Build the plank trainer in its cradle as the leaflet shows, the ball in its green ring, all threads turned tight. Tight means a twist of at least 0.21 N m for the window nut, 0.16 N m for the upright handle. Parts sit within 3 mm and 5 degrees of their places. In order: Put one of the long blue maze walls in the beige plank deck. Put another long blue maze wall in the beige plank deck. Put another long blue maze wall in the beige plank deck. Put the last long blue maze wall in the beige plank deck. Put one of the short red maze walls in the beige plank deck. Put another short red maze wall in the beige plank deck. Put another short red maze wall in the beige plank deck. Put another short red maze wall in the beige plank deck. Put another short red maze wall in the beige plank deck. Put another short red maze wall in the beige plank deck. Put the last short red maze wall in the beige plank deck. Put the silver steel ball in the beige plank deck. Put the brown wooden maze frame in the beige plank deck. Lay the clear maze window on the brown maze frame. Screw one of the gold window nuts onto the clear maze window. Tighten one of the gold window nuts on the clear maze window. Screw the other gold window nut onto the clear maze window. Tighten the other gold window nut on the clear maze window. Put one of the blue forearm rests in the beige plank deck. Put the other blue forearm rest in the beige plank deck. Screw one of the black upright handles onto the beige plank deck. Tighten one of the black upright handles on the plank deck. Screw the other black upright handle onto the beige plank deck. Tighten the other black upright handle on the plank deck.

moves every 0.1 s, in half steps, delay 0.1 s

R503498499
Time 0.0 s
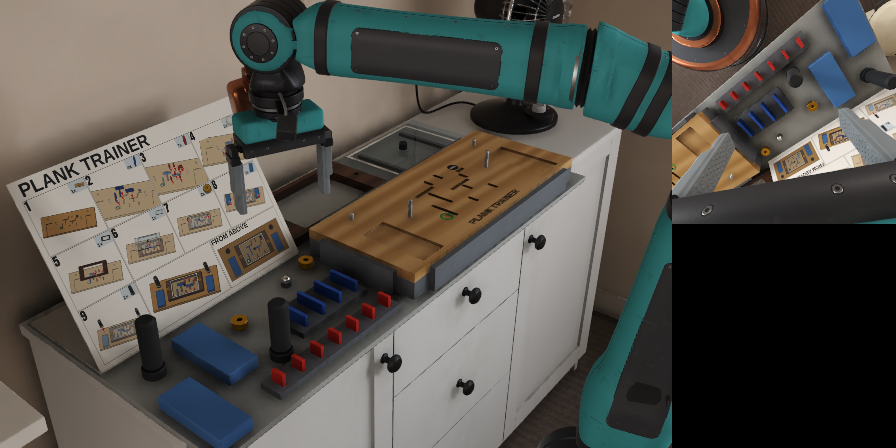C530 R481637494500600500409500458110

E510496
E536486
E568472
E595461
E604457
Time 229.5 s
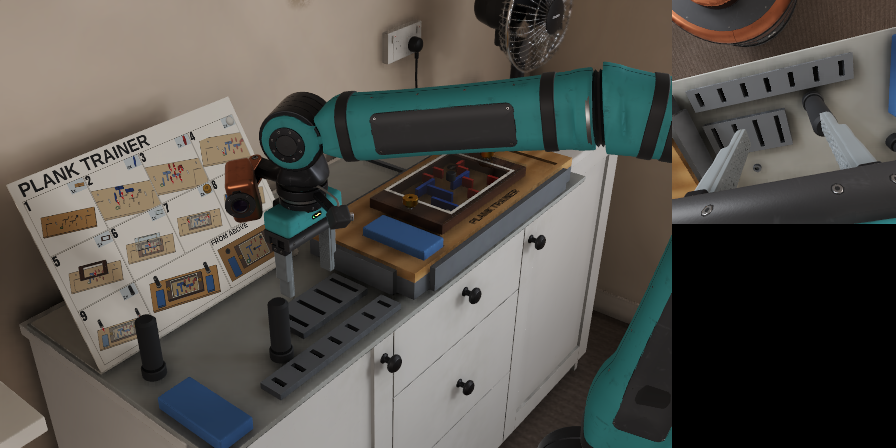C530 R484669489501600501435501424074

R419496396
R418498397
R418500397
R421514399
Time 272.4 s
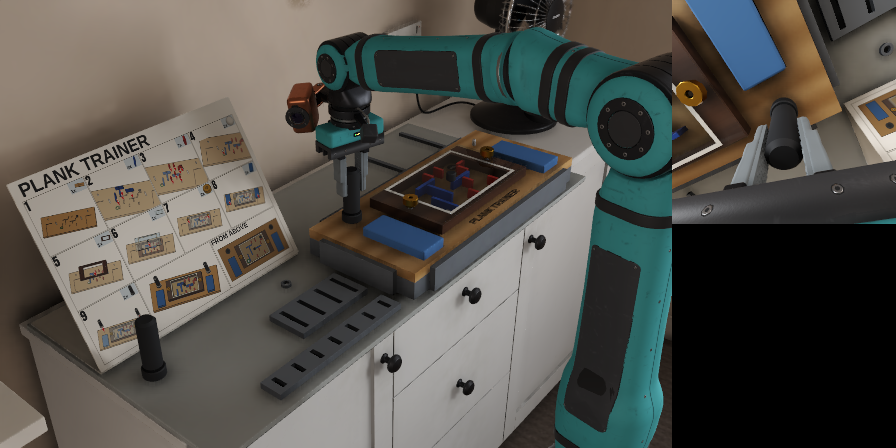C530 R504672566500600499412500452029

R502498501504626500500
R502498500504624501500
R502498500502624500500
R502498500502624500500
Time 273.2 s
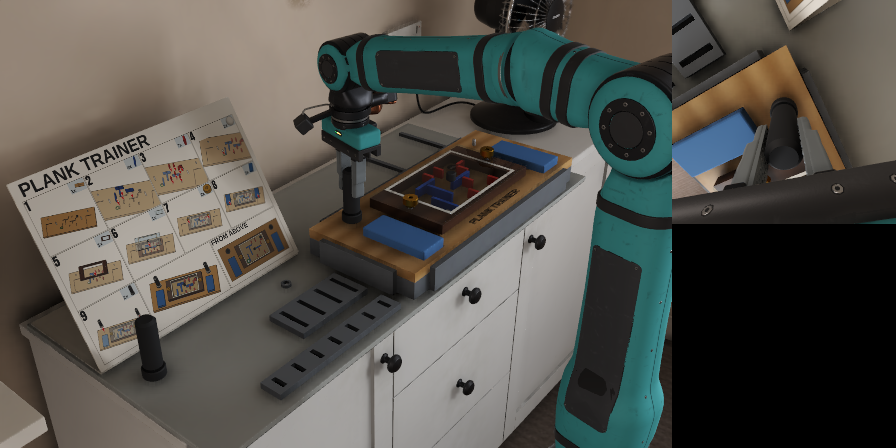C530 R505672566500600500461500592029

R503498499503626499500
R502498500502626498500
R502498500500624500500
R502498500500600500510
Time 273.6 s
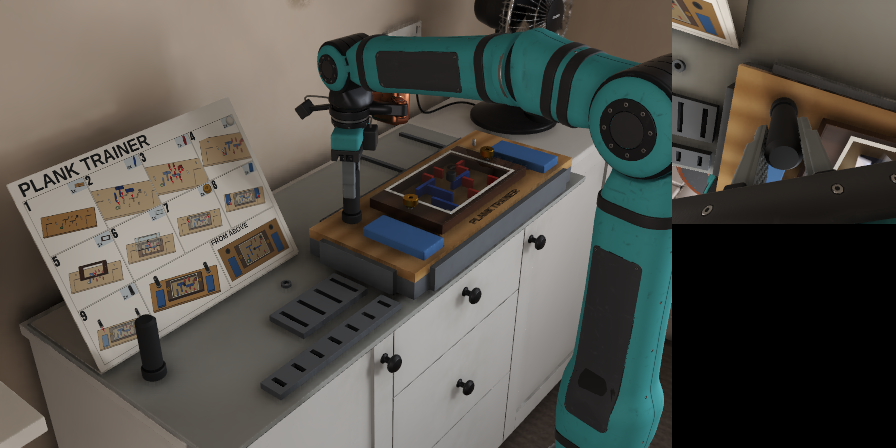C530 R505672566500600500529500596029

R502498499502560499509
hold
hold
R502498499500476500500
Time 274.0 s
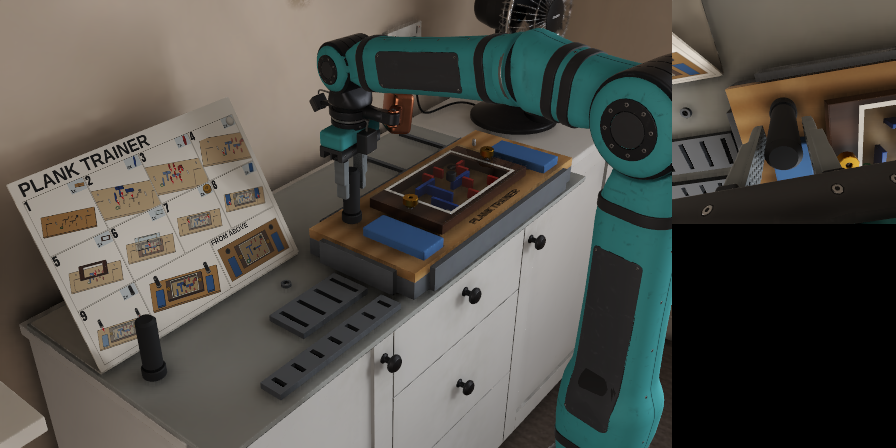C530 R505672566500600501561499579038

R502498499500434500500
R502498499499396498500
R502496499499378498500
R500496500500376500500
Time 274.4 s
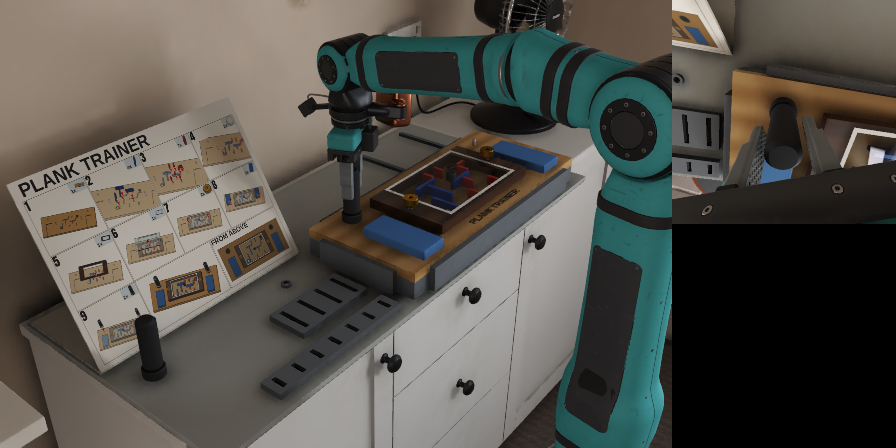C530 R505672566500600500512500599038

R502498498500376500500
R502498498500376500500
R502498499500376500500
R501498498500376500500
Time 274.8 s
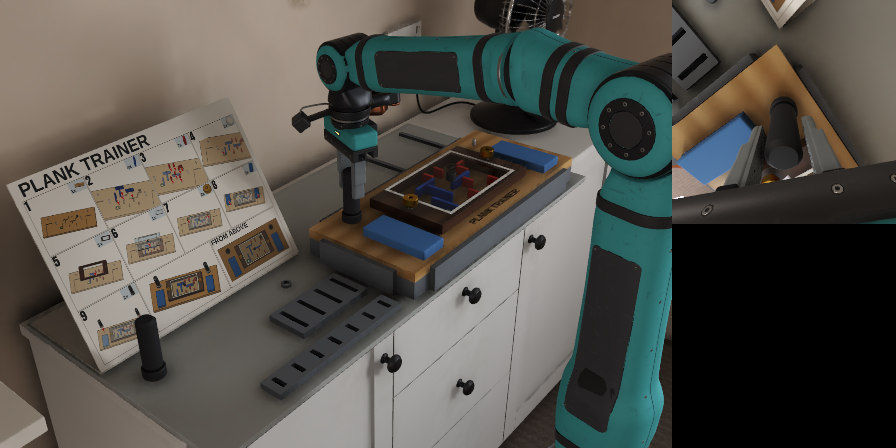C530 R505672566500600500447500585038

R501498498500376500500
R500498497500376500500
R502498499500376500500
R502498499500376500500
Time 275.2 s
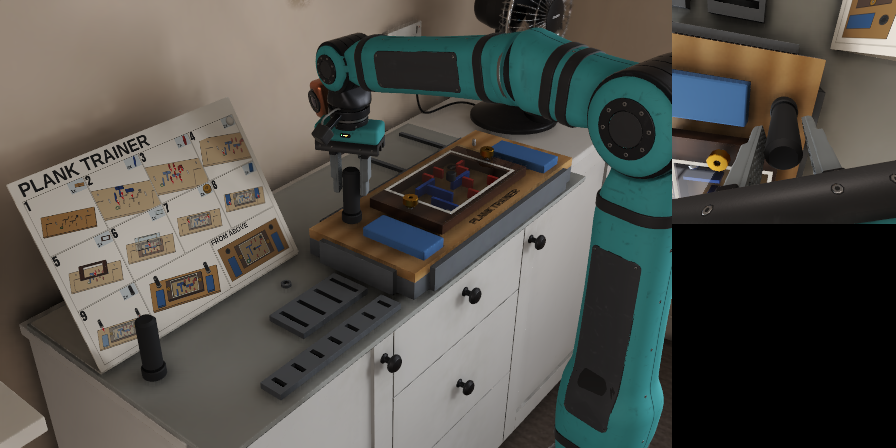C530 R504672566501600500401501513038

R502498498500376500500
R502496498500376500500
R501496498500376500500
R501498498499374502500
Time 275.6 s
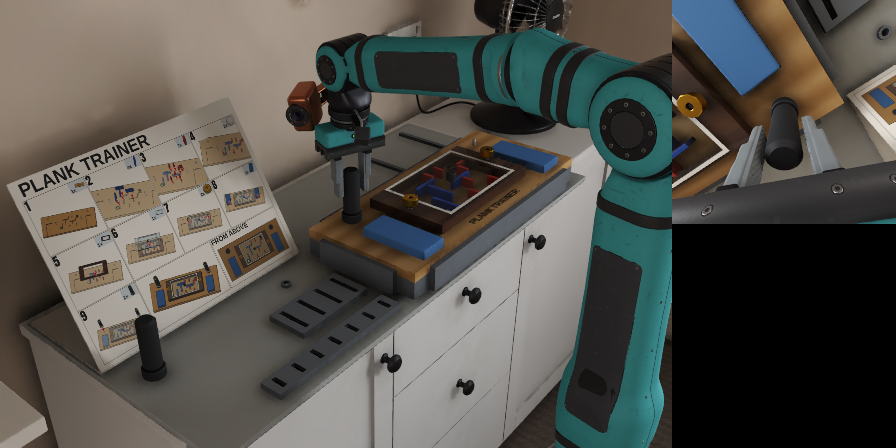C530 R505672566501600501415501447038

R501498498497374500500
R502498499499376498500
R502498499499376498500
R502498499500376500500
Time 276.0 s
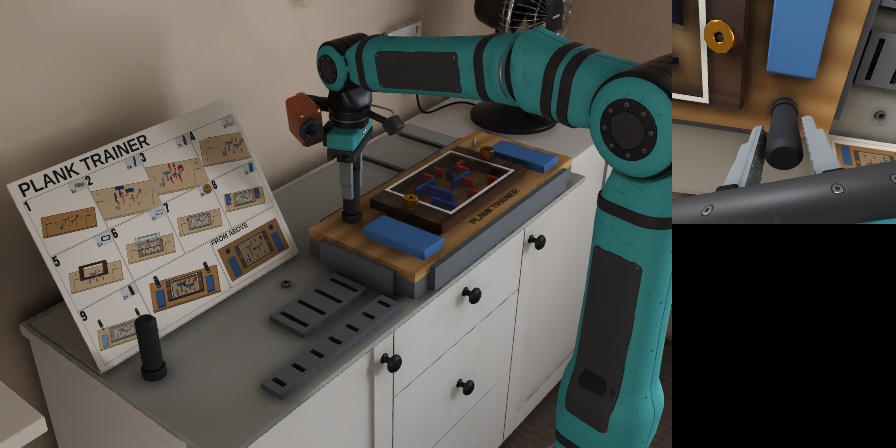C530 R505672566500600501477501403038

R502498500498376500500
R500498500500376500500
R500498500501376498500
R501498498501376498500
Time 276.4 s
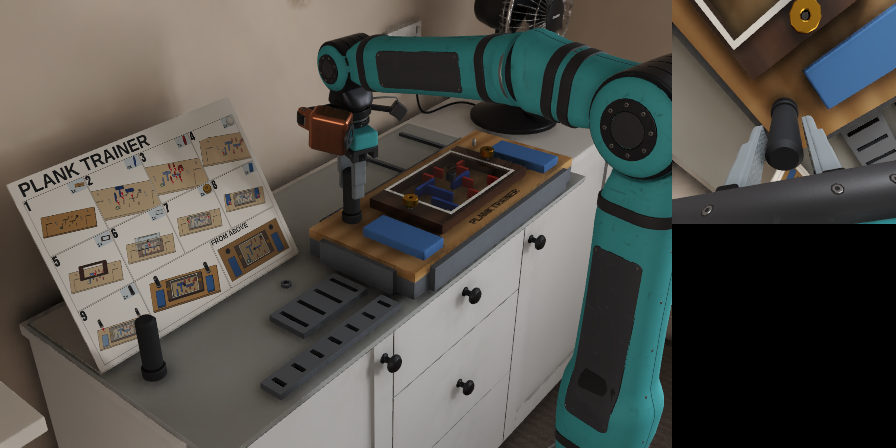C530 R505672566500600501553501415038

R501498498500376497500
R501498499499376499500
R502498499499376498500
R502496499499398498500
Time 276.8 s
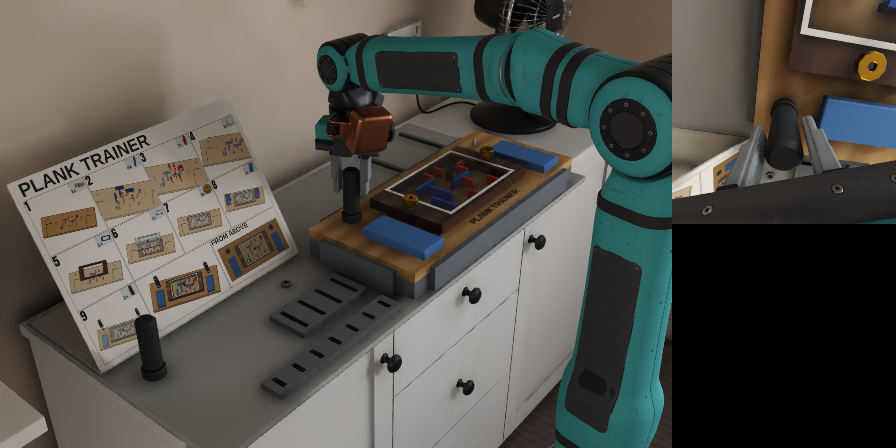C530 R504672566500600501597500477038

R502498498500440498500
hold
hold
hold
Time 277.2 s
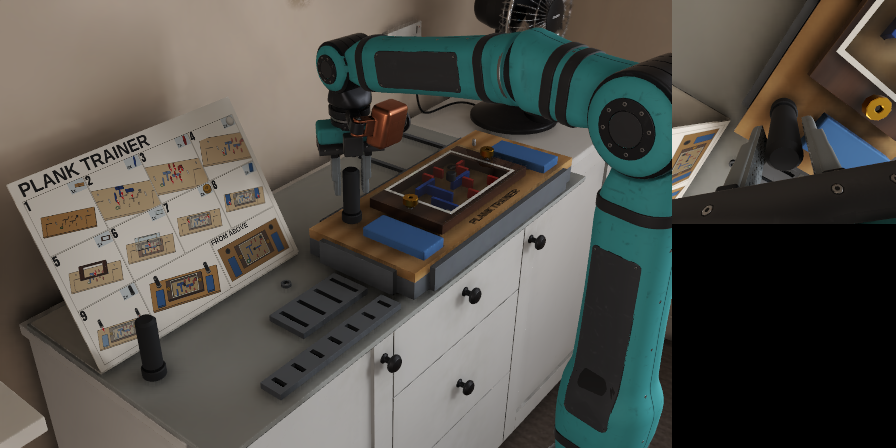C530 R505672566500600500599500513038

hold
hold
R502496498500500500462
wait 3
R502498498502522500500
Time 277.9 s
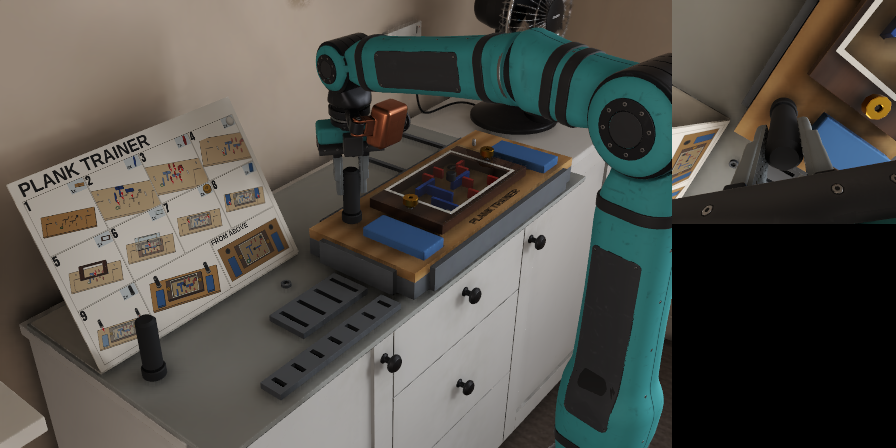C530 R505672566500600500599499513029

R502498498502562502500
R502498498502600502500
R502498500502618502500
R502498500500622502500
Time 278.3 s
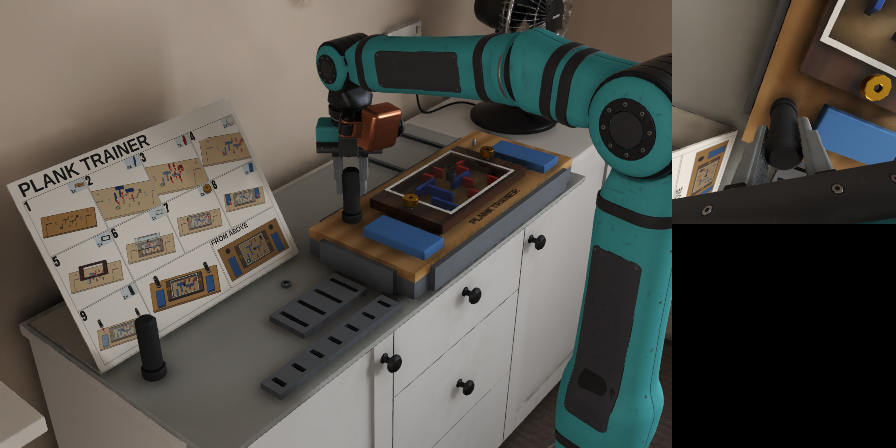C530 R505672566500600500598500482029

R502498499501620502500
R502498499501620502500
R501498499501620501500
R501498498502620501500
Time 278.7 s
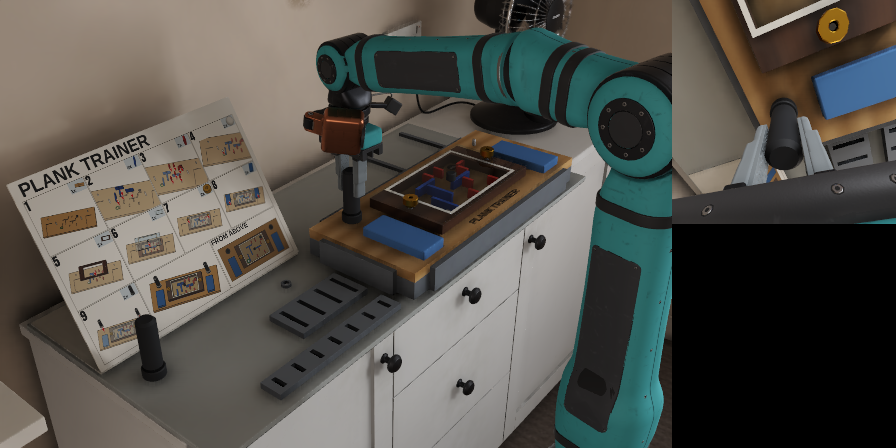C530 R505672566500600500551500414029

R500498500502620501500
R502498500502620500500
R502498500502620500500
R502498500504620501500
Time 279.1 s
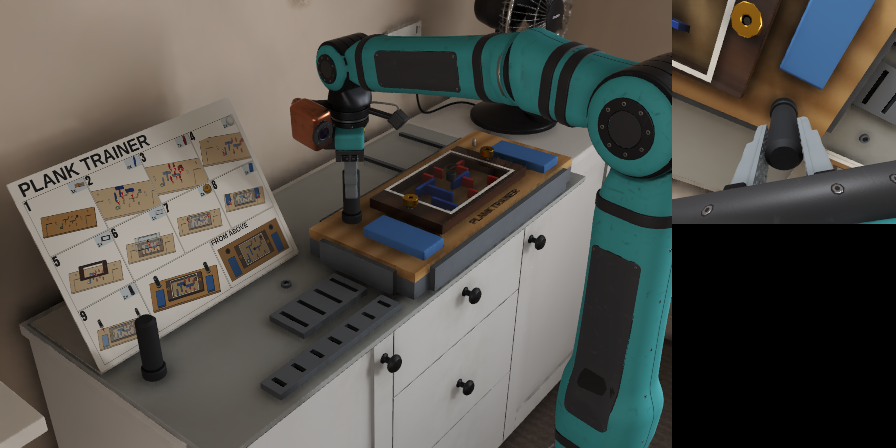C530 R505672566500600499487500401029

R502498499504620501500
R502498499503620501500
R501498502503620500500
R502498501503620500500
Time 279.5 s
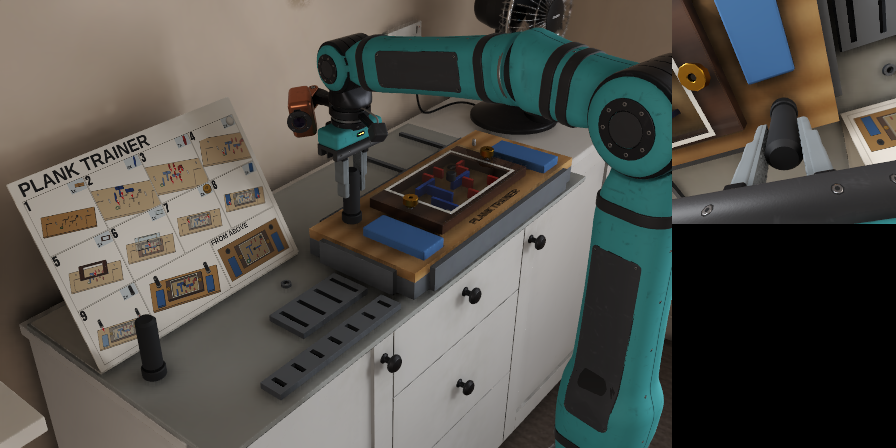C530 R505672566500600500417500444029

R502498501503620499500
R502498501502610499500
R502498500502592500500
R502498500502576500500
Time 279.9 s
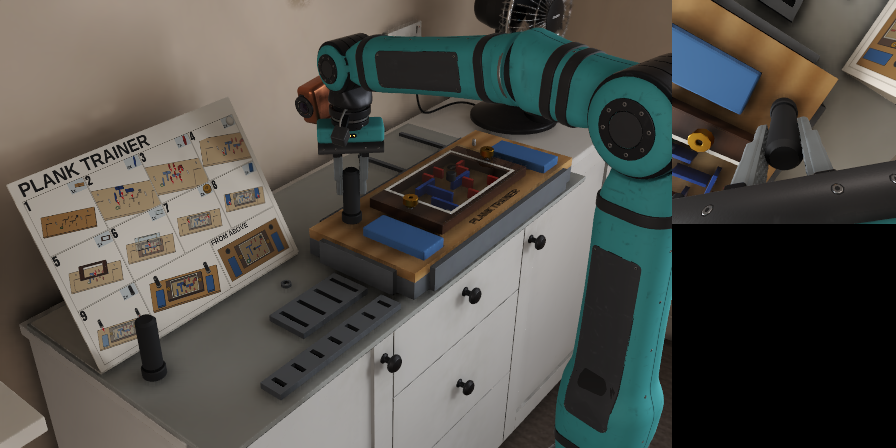C530 R504672566500600500400500506029

R502498500502568500500
R502498499502566499500
R503498501502566499500
R502498499500496500500
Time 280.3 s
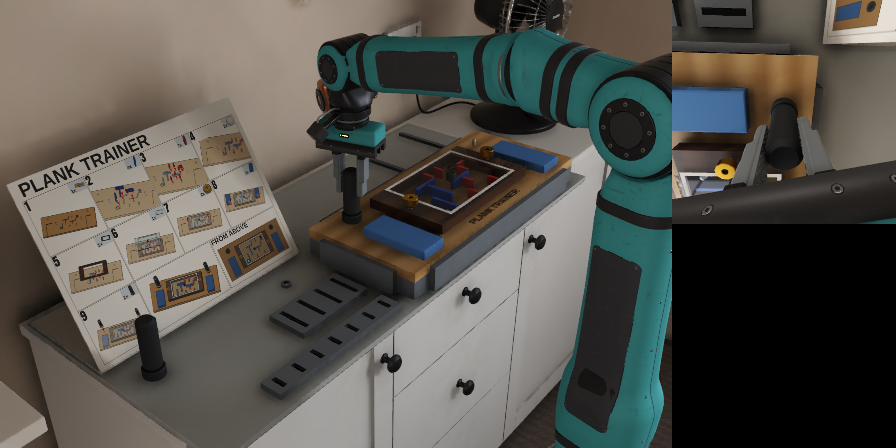C530 R504672566499600500416500553029

hold
hold
hold
hold
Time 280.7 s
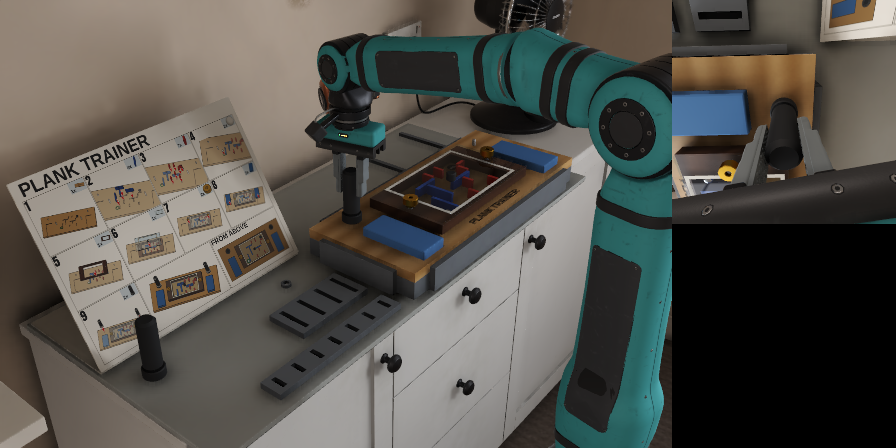C530 R504672566500600500413500549029

R502498499500506500500
R502498499500514500500
R502498499500514500500
hold
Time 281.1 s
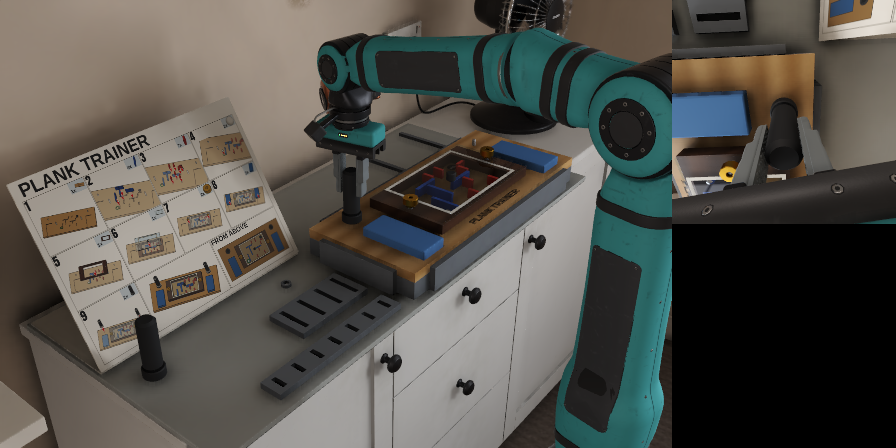C530 R504672566500600500415500553029

hold
hold
R502498499500502500510
R502498499500502500509
hold
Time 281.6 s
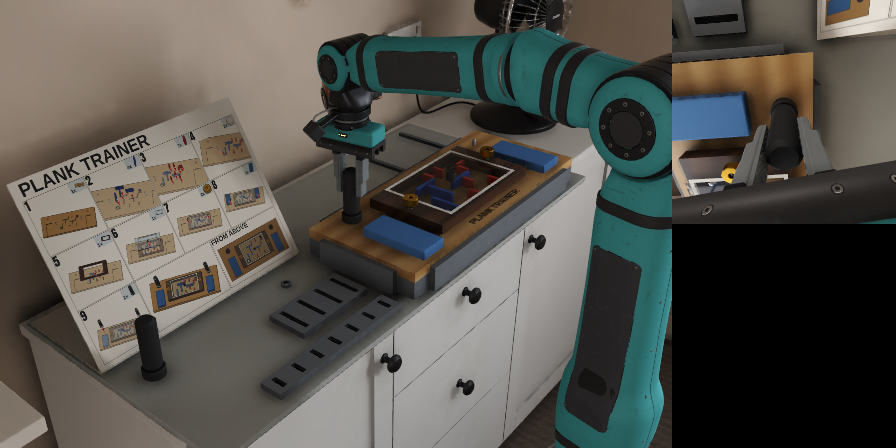C530 R504672566500600500415500553030

hold
R502482499
R502454499
R499418496
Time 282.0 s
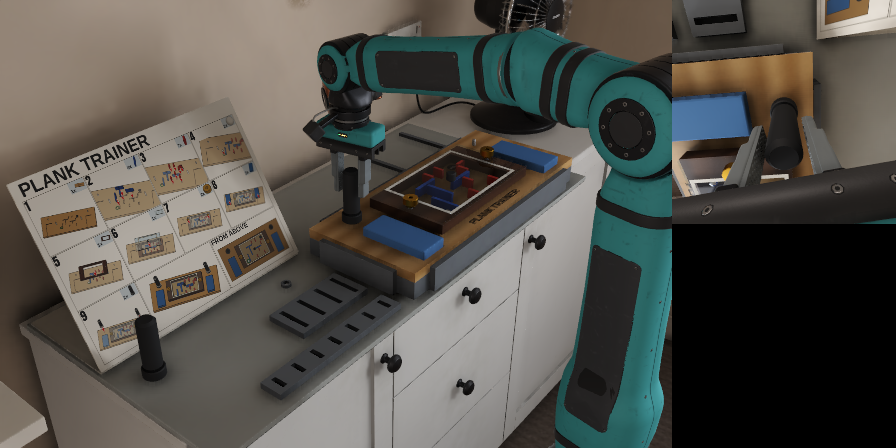C530 R504672566500600500416500554038

R496390491500498500500
R478398471500492500500
R452434443500484500500
R429476415500476500500
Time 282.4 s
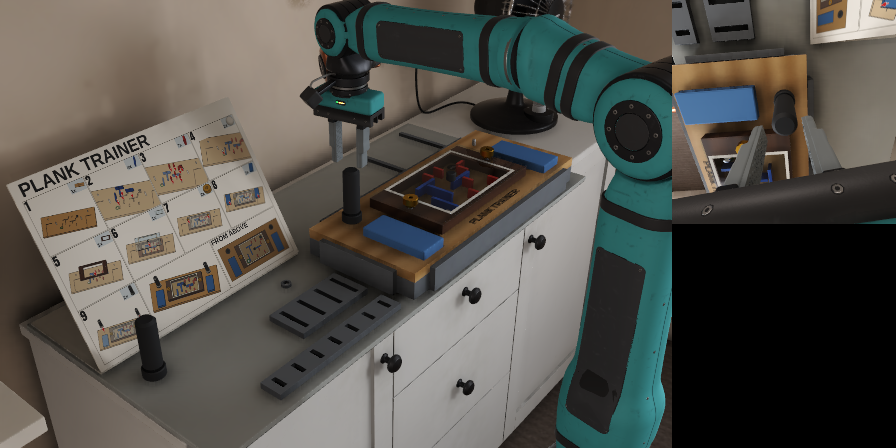C530 R502654563500600500414500552038

R418504402500470500500
R416516397500470500500
R417520397498470501500
R416522397499470503508
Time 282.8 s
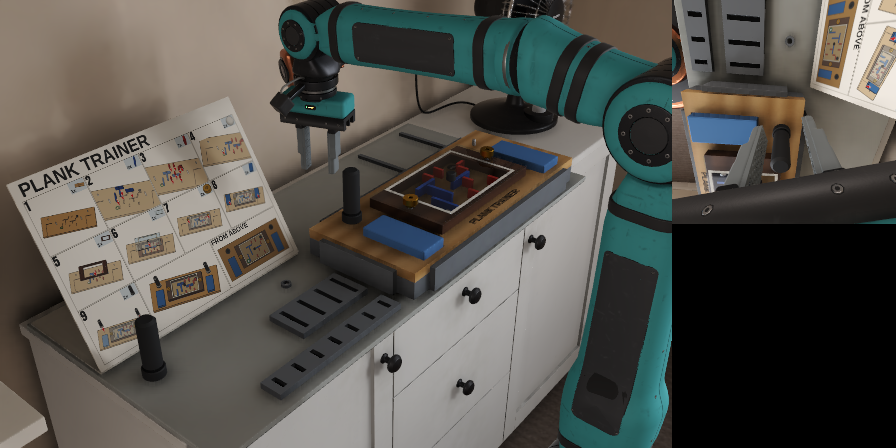C530 R490653548500600501408500538038

R414522397499470503500
R415522397499470502500
R415522396498470500500
R415522397498470500500
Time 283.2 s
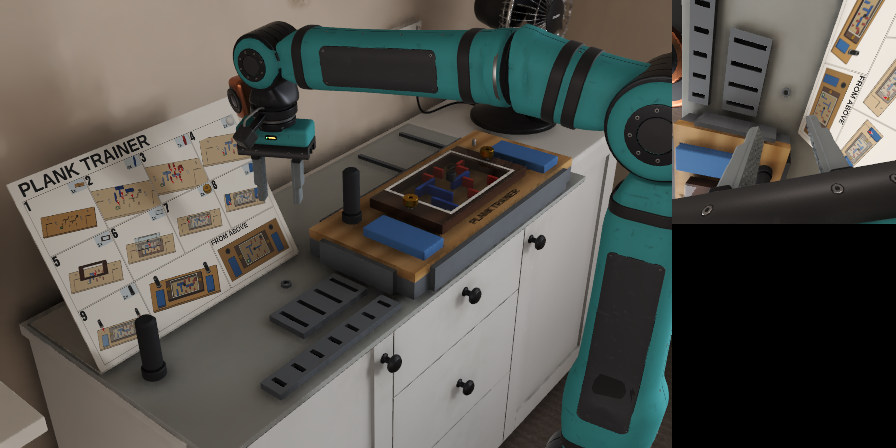C530 R474657530500600501402500520046

R414522396498470500500
R415522399498470502500
R416522397498470502500
R417522397500470502500
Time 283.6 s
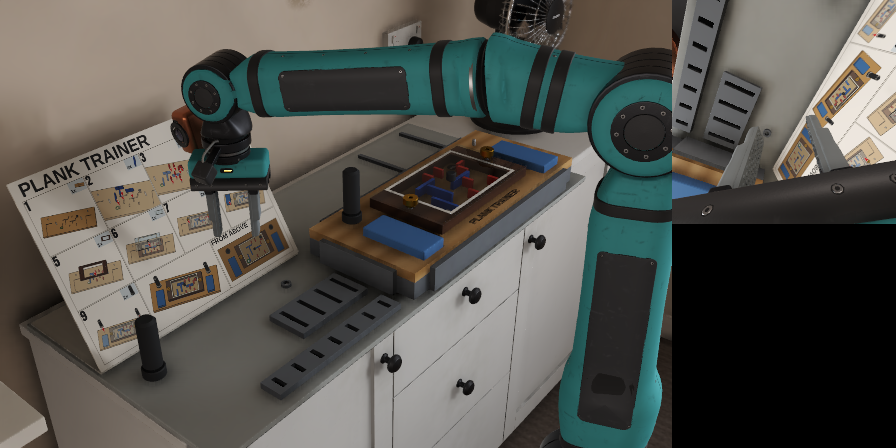C530 R459661512501600500400501502046

R415522397500470502500
R417522398498468502500
R417522398498468502500
R424526407498472502500
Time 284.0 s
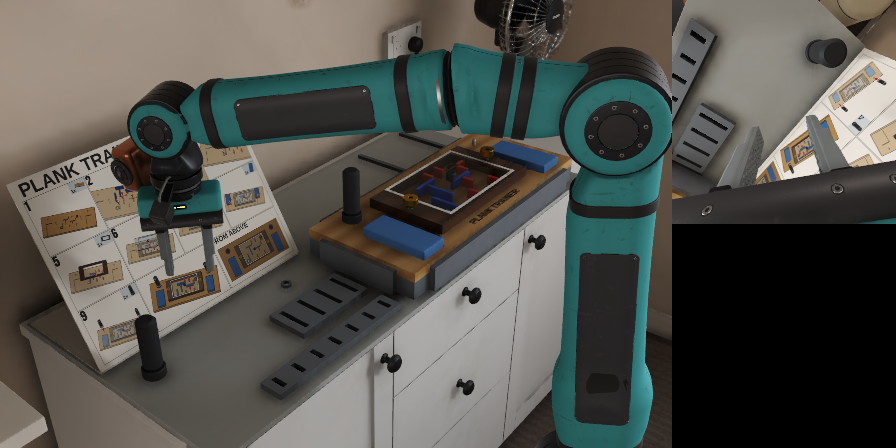C530 R443666494500600501402500483046

R439528424500478502500
R461524450499486502500
R481514474
hold
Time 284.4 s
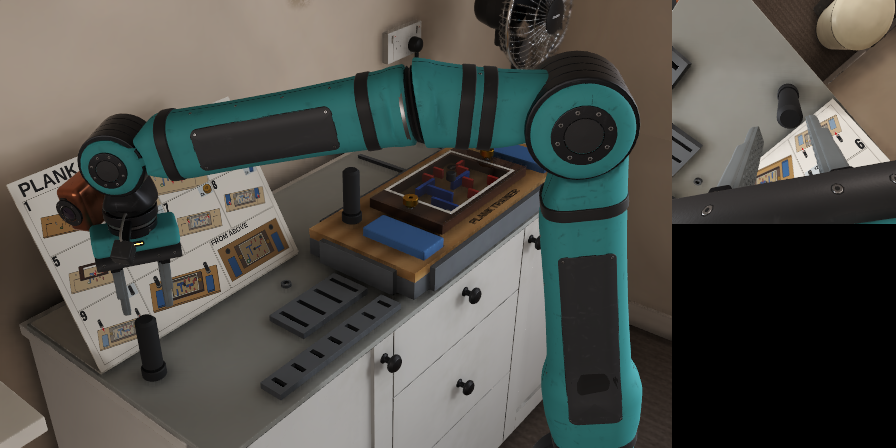C530 R431671479500600501405500468046

hold
hold
R504514501498500499500
R503534503
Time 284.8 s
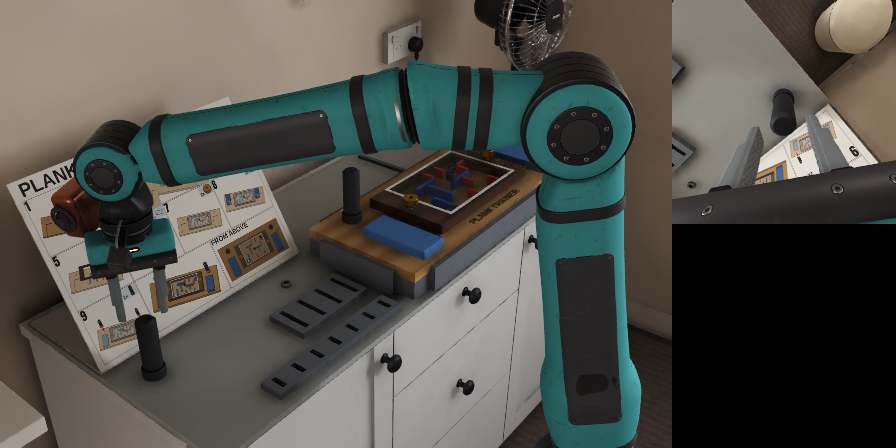C530 R430671479500600500406500467046

R503552503
R501556503
R502550501
R503540499
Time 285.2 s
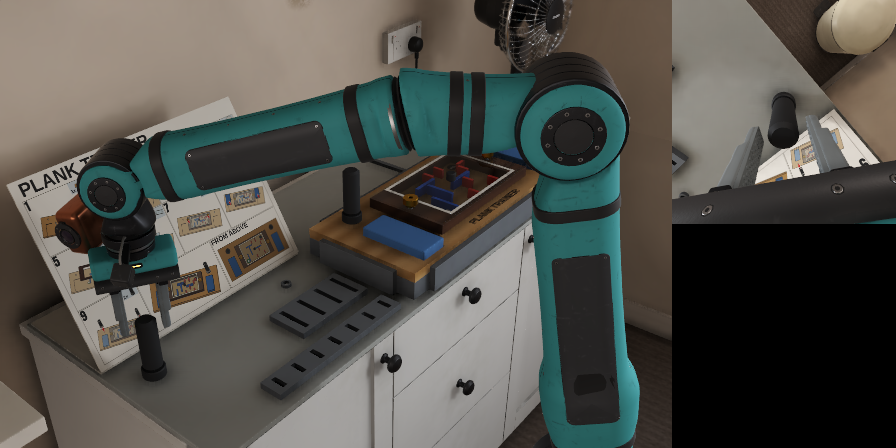C530 R430679479500600500406500467046

R503522499
hold
hold
R503496499500500500460
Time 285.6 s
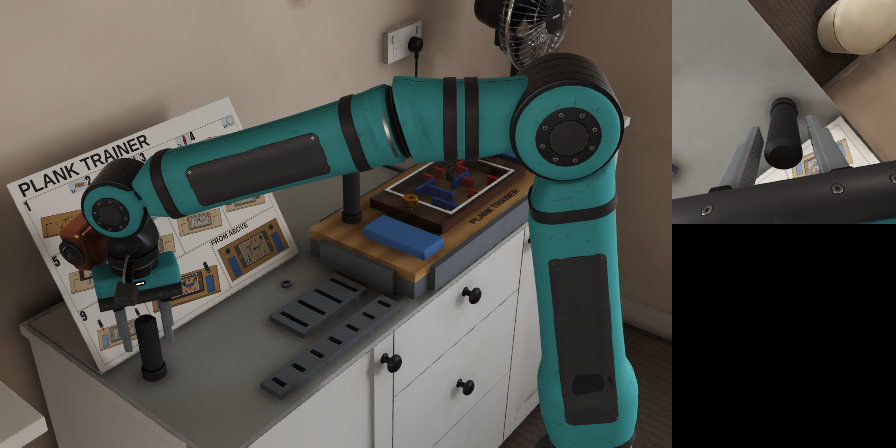C530 R430685479500600500406500467046

R503498499500500500460
R503498499500500500468
hold
R503494499
R502470501
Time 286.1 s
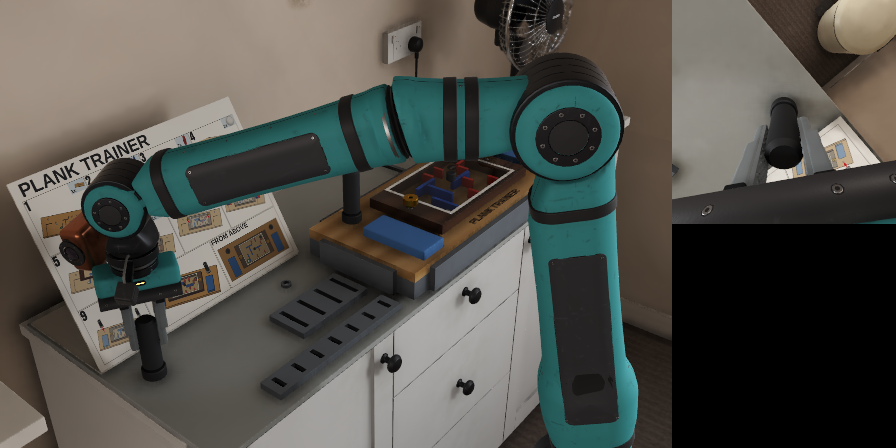C530 R430685479500600500406500467029

R502440501
R502402501
R503380499
R504366499
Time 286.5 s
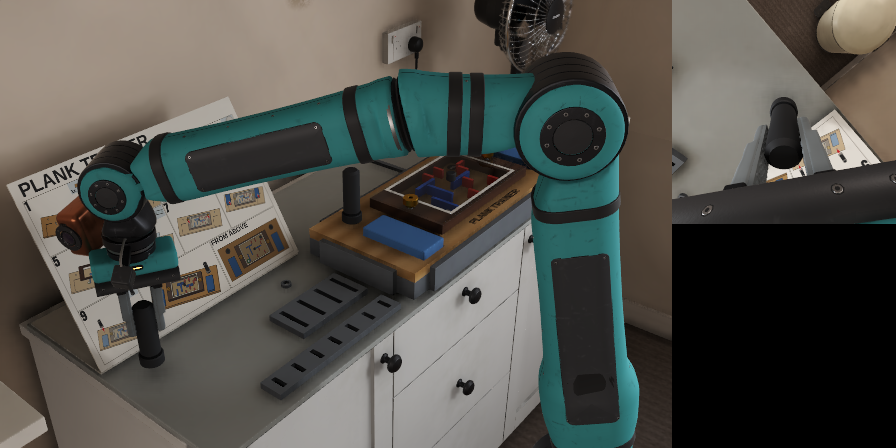C530 R430677480500600500406500467029

R509366505500498500500
R524376525500490500500
R542394546500480500500
R564426571500470500500
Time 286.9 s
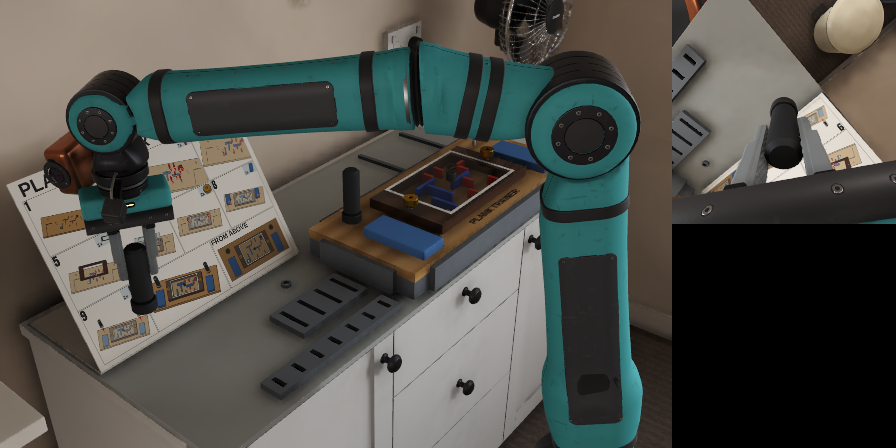C530 R432653481500600500406500465029

R578458588500464500500
R588482598501460498500
R589492600503458499500
R591496599503456499500
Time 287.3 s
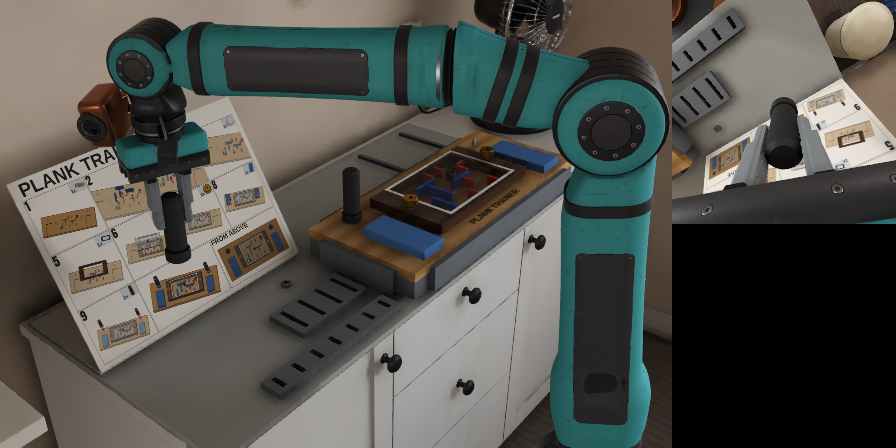C530 R444644496500600499415499447029

R592496600502458501500
R591496601500458500500
R590496602500458500500
R589498600501456499500
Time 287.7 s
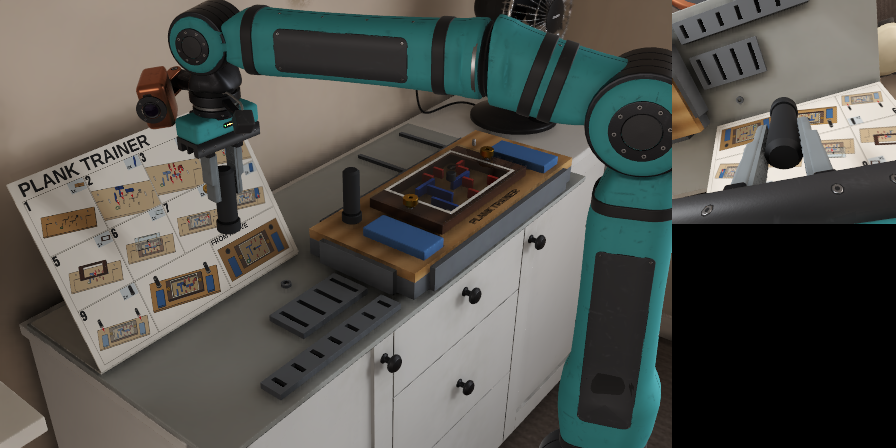C530 R462643516500600499435499424029

R592498600502458499500
R591496600502458499500
R591496601502458499500
R590498601502456499500
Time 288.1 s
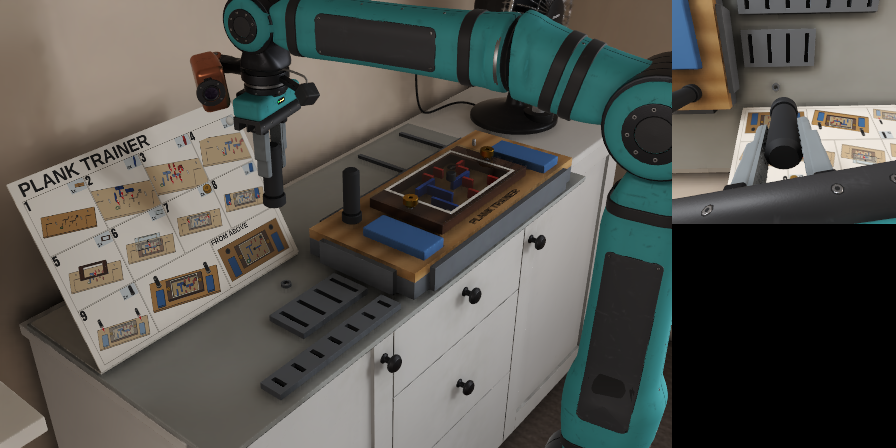C530 R476643532500600499454499411029

R591498601502458499500
R589496602502458499500
R590496602502458499500
R589496601502458500500
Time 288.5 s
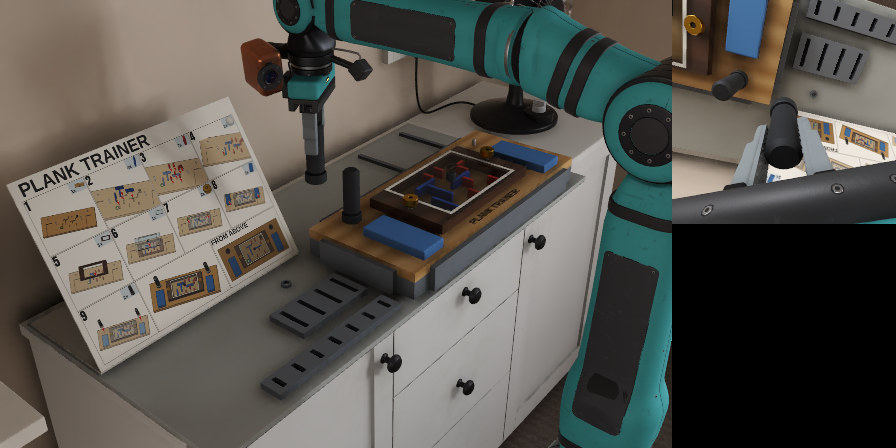C530 R494642553499600499483499401029

R590498601502458498500
R591498601502458498500
R590498602500456498500
R591498603500458498500
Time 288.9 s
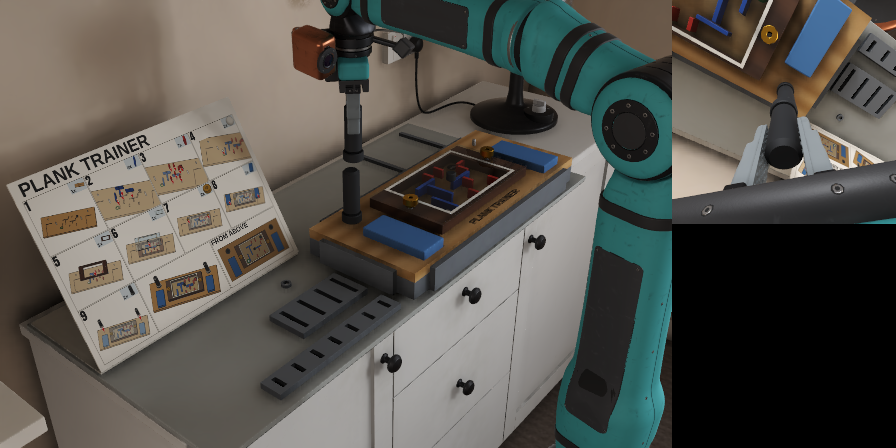C530 R510642571499600500510500400029

R590498603500458498500
R590498601502458499500
R589496602503458499500
R589496600503458499500
